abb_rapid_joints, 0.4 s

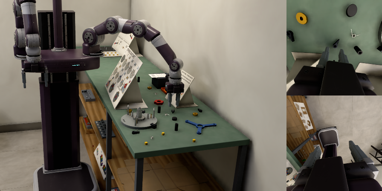R joints -7 -3 39 120 0 23 7, 314 -155 173, 0 0 -100, 0 -100 0, 94. L joints 48 60 19 57 0 44 -55, 408 570 44, 0 0 -100, -12 -99 0, 34. Torso joints 792. Base. Camera 2109 -197 756, -89 31 -34, 31 95 4
T_ROB_R: MoveAbsJ [-7.3,-2.6,38.9,120.3,0.0,23.5,7.3], vmax, fine, tool0;
T_ROB_R: g_MoveTo 94.0;
T_ROB_L: MoveAbsJ [47.7,60.1,19.1,56.8,0.1,43.7,-54.7], vmax, fine, tool0;
T_ROB_L: g_MoveTo 33.7;
Set_torso [791.6];
Set_base [0.0,0.0,0.0];

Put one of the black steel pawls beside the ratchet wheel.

T_ROB_R: MoveAbsJ [-7.4,-2.6,38.8,120.2,-0.1,23.5,7.4], vmax, fine, tool0;
T_ROB_L: MoveAbsJ [47.5,61.1,19.1,56.2,0.0,43.2,-54.7], vmax, fine, tool0;
Set_base [0.2,-0.2,0.0];
